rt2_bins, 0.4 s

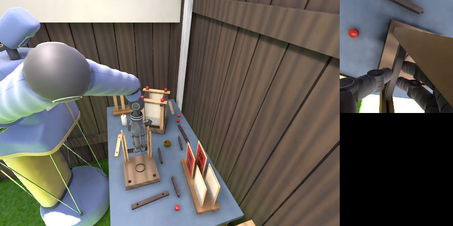R 597 -145 911, -3 -19 -98, 50 -85 15, 8, tips 0 -18 176, 15 16 177, -15 9 178. Base. Camera 735 -776 1626, 4 80 -60, 100 -1 5

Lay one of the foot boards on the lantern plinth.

0 128 128 89 128 128 128 255 128 128 128 128 128 128 128 128 128 128 128 128
